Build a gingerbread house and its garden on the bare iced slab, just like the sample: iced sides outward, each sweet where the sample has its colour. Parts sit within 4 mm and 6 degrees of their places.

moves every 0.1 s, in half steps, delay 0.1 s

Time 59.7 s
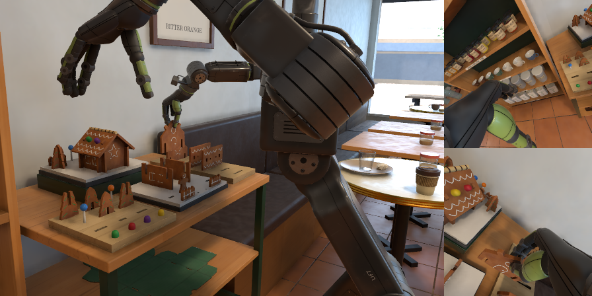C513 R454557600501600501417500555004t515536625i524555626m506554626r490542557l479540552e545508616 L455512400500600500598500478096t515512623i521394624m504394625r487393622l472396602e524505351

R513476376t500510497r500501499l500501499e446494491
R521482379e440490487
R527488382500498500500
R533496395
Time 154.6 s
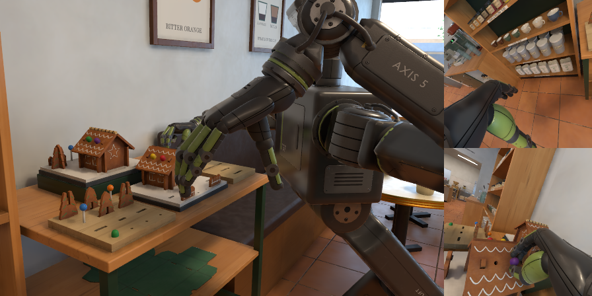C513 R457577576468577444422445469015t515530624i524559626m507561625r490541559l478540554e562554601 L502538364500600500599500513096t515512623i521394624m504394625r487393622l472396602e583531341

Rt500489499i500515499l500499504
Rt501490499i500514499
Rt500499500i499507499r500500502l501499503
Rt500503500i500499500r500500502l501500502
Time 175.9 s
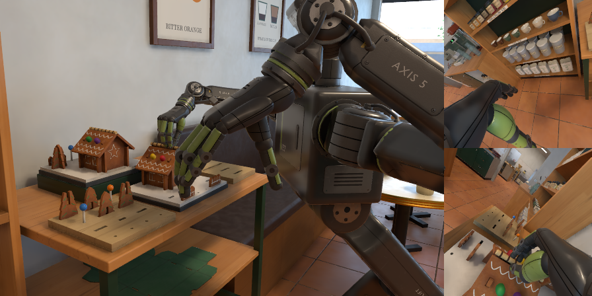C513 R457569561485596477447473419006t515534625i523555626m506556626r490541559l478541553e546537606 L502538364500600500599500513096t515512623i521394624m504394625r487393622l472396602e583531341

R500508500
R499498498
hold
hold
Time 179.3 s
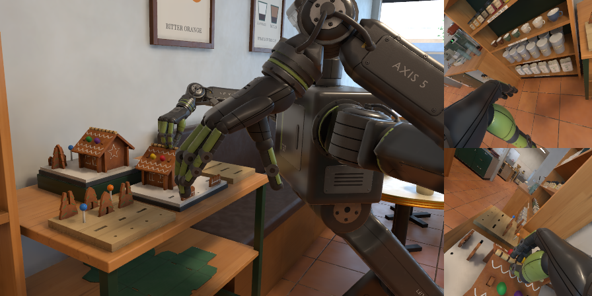C513 R457569561485596477447472420006t515534624i523555626m506556626r490541559l478541553e547537606 L502538364500600500599500513096t515512623i521394624m504394625r487393622l472396602e583531341

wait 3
Rt501506498
R499500498t500503499i500498499m500498499
Rt500499500i500501500m500501500
Rt500498500i500503500m500503500
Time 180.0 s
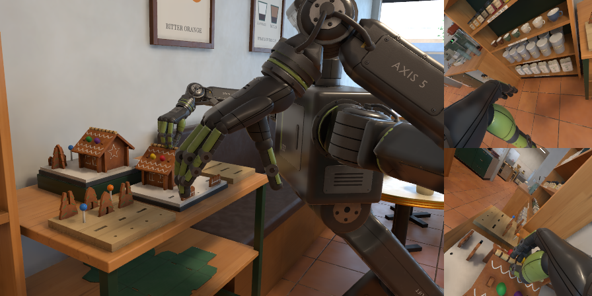C513 R457569561485596477447472420007t514533624i524555626m506556626r490541559l478541553e547537606 L502538364500600500599500513096t515512623i521394624m504394625r487393622l472396602e583531341

Rt500496500i500505500m500505500
Rt500489500i500513500m500512500r500500502l500500502
Rt501489500i500511500m500510500r500500503l500498503
Rt501495500i500507500r500500504
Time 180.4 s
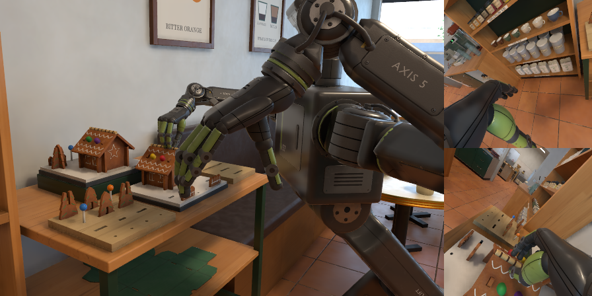C513 R457570561485596477447472420027t515525625i524566626m506566626r490541561l478541555e547537606 L502538364500600500599500513096t515512623i521394624m504394625r487393622l472396602e583531341

Rt500501500l500500502
Rt500503500r500500502l501500502
Rr500500502
R499488503l500500502
R503474505l500500502
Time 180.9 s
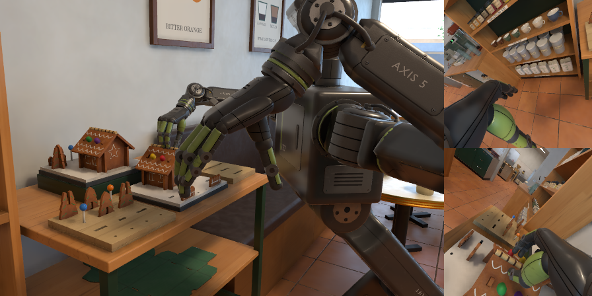C513 R457569561485596477447472420028t515525625i524568626m506568626r490541564l479540558e547537606 L502538364500600500599500513096t515512623i521394624m504394625r487393622l472396602e583531341

R494470487501492502500r500499501
R481474460502480508500
R467488438503464516500r500499501
R460504424507448523500
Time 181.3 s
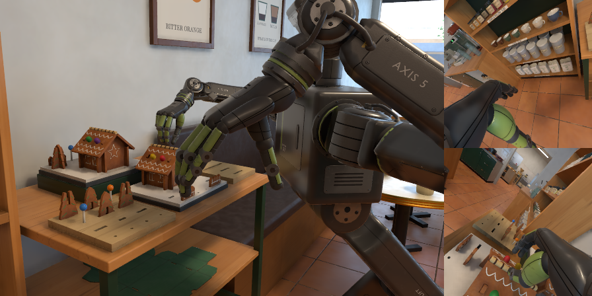C513 R455563556483595476457470415028t515526625i524568626m506568626r490540566l478540560e539534605 L502538364500600500599500513096t515512623i521394624m504394625r487393622l472396602e583531341

R460514424507438528500
R464516431507436528500
R467516436507436528500
R467516438507436528500
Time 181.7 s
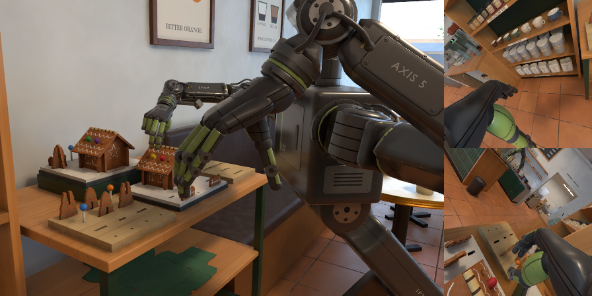C513 R446566540476593472506473404028t515526625i524568626m506568626r490540566l478540560e519528601 L502538364500600500599500513096t515512623i521394624m504394625r487393622l472396602e583531341

R467516438508436530500e409478455
R467518438508436530500e413482449
R467520436507438528500e413486440
R466524434506440526500e416496434
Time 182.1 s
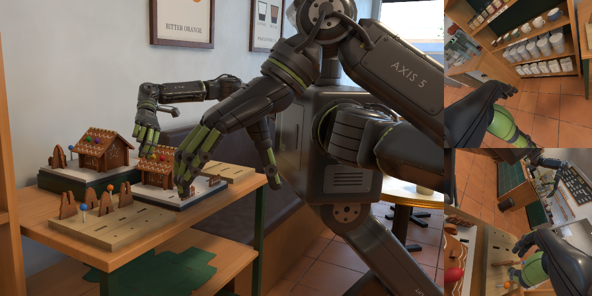C513 R438571525472589465555485418028t515526625i524568626m506568626r490540566l478540560e499524589 L501538364500600500599500513096t515512623i521394624m504394625r487393622l472396602e583531341

R467528436505448524500
R471534441505458520500
R481534460503474512500
R491532482
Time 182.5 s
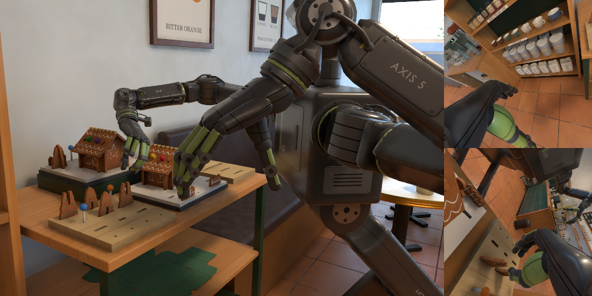C513 R431577511472586458582499443028t515526625i524568626m506568626r490540566l478540560e486526576 L501538364501600500599500513096t515512623i521394624m504394625r487393622l472396602e583531341

R498522496
hold
hold
hold
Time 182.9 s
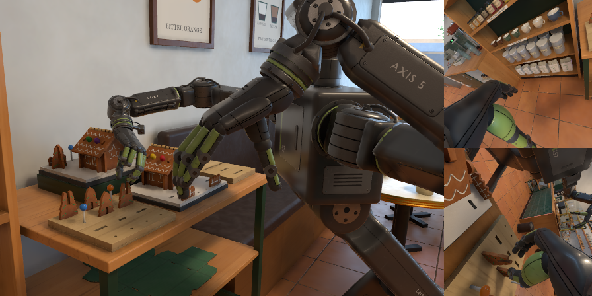C513 R431582510472586458583500445028t515526625i524568626m506568626r490540566l478540560e485527575 L501538364500600500599500513096t515512623i521394624m504394625r487393622l472396602e583531341

hold
R501498502
R502498504
hold
R504498503
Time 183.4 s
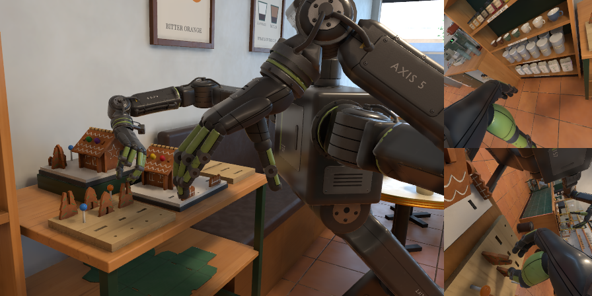C513 R431582510472586458583500444028t515526625i524568626m506568626r490540566l478540560e485527575 L501538364500600500599500513096t515512623i521394624m504394625r487393622l472396602e583531341

hold
hold
R501512502499500503500t500503500i500496500m500497500
R501528502t500505500i500494500m500494500
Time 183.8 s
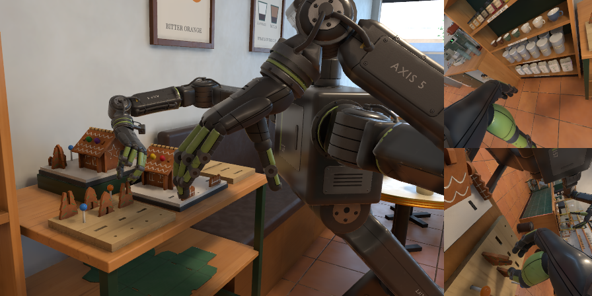C513 R431583510471586458583501444027t515526625i524567626m506568626r490540566l478540560e486528576 L501538364500600500599500513096t515512623i521394624m504394625r487393622l472396602e583531341

R501534502501500502500t500505500i500494500
R501532502t500505500i500493500m500494500
R501524502t500504500i500494500m500494500
R503516501t500505500i500493500m500494500
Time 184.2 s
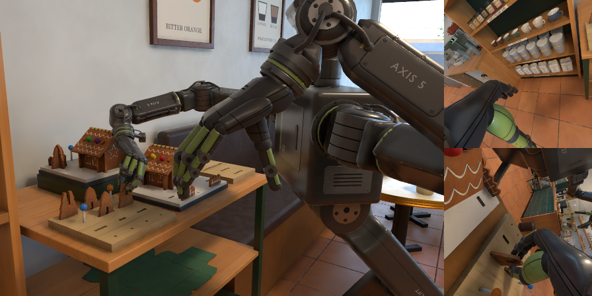C513 R431590510471586458583502444013t515532625i524559626m506560626r490540566l478540560e485530576 L501538364500600500599500513096t515512623i521394624m504394625r487393622l472396602e583531341

R501508502t500505500i500493499m500494499
Rt500505500i500493499m500494499
Rt500501500i500498500m500494500
Rt500504498i499498499m500499499
